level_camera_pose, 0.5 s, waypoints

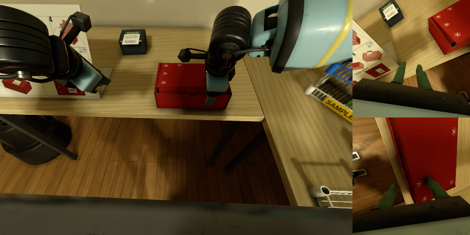R 103 339 341, 2 95 30, 4 -30 95, 78. L -211 275 326, 3 78 62, 75 39 -54, 28. Base. Head 2 56. Camera 1242, 0 83 56, 100 0 0
R526585335502595530504470595078 L447569331503578562575539446028 B500500500 E500500

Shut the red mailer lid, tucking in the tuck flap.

R526589335501597526504474597078 E498498
